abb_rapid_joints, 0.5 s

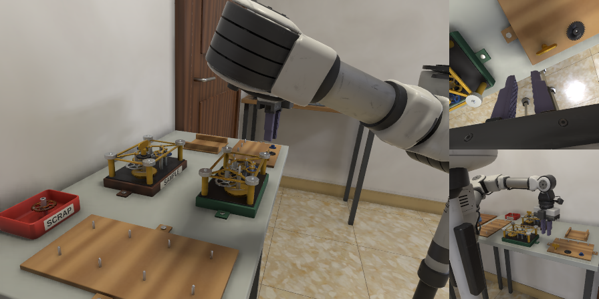R joints -34 107 76 126 68 91 101, 547 -201 96, 0 0 -100, -26 -97 0, 20. Torso joints 525. Base. Camera 470 513 294, 25 -91 -33, -96 -29 6
MoveAbsJ [-33.7,107.4,76.0,126.0,68.0,90.8,100.6], vmax, fine, tool0;
g_MoveTo 20.3;
Set_torso [525.4];
Set_base [0.0,0.0,0.0];

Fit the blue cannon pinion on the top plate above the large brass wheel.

MoveAbsJ [-20.4,109.0,82.6,118.3,70.1,87.1,38.4], vmax, fine, tool0;
Set_base [0.0,0.1,0.0];
